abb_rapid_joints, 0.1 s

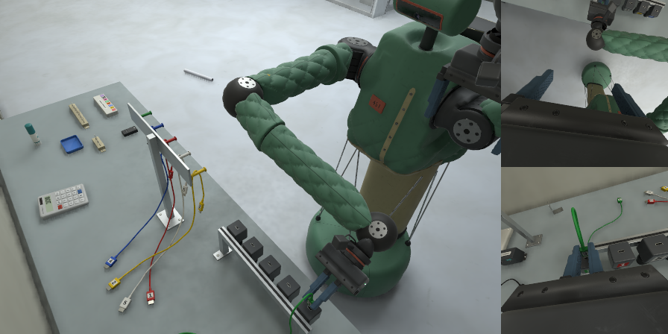R joints 97 -2 -100 95 -143 89 -78, 783 311 159, 86 1 -50, 1 -100 0, 14. L joints -1 135 31 110 141 -95 36, 540 347 550, 0 0 -100, 0 -100 0, 110. Torso joints 548. Base. Camera 1100 505 901, -43 -57 -70, -80 59 1
T_ROB_R: MoveAbsJ [97.4,-1.9,-100.2,95.0,-143.5,88.7,-78.0], vmax, fine, tool0;
T_ROB_R: g_MoveTo 13.9;
T_ROB_L: MoveAbsJ [-1.4,135.2,31.0,109.7,141.4,-94.5,35.7], vmax, fine, tool0;
T_ROB_L: g_MoveTo 110.0;
Set_torso [548.2];
Set_base [0.0,0.0,0.0];

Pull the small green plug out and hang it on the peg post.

T_ROB_R: MoveAbsJ [98.0,-2.0,-99.5,94.8,-142.9,88.9,-78.6], vmax, fine, tool0;
T_ROB_R: g_MoveTo 7.8;
T_ROB_L: MoveAbsJ [-1.5,135.1,31.0,109.7,141.3,-94.5,35.6], vmax, fine, tool0;
